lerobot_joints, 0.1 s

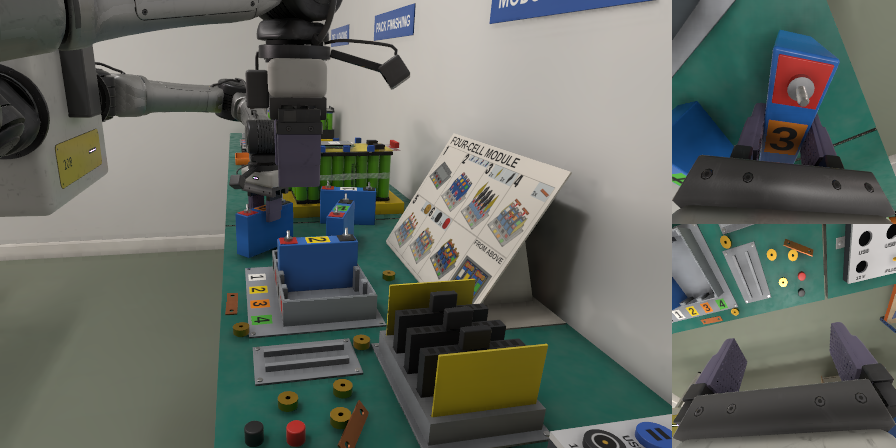R joints 130 69 -114 109 107 -98 38, 440 -401 1063, 0 0 -100, 0 -100 0, 94. L joints 86 43 -99 124 81 -82 -52, 408 151 838, 0 1 -100, -72 70 1, 39. Torso joints 231. Base. Camera 407 -902 1164, 15 94 -32, 99 -15 2
{"right_j1.pos": 129.7, "right_j2.pos": 69.5, "right_j3.pos": -114.1, "right_j4.pos": 109.2, "right_j5.pos": 106.8, "right_j6.pos": -98.4, "right_j7.pos": 38.1, "right_grip.pos": 100, "left_j1.pos": 86.2, "left_j2.pos": 42.6, "left_j3.pos": -99.5, "left_j4.pos": 124.0, "left_j5.pos": 81.0, "left_j6.pos": -81.9, "left_j7.pos": -51.9, "left_grip.pos": 41, "t1.pos": 230.8, "forward.pos": 0.0, "left.pos": 0.0, "turn_left.pos": 0.0}

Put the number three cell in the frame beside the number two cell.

{"right_j1.pos": 129.6, "right_j2.pos": 69.4, "right_j3.pos": -114.3, "right_j4.pos": 109.1, "right_j5.pos": 106.7, "right_j6.pos": -98.1, "right_j7.pos": 38.0, "right_grip.pos": 100, "left_j1.pos": 90.6, "left_j2.pos": 41.9, "left_j3.pos": -97.1, "left_j4.pos": 124.2, "left_j5.pos": 86.6, "left_j6.pos": -84.5, "left_j7.pos": -48.6, "left_grip.pos": 31, "t1.pos": 232.9, "forward.pos": 0.0, "left.pos": 0.0, "turn_left.pos": 0.0}
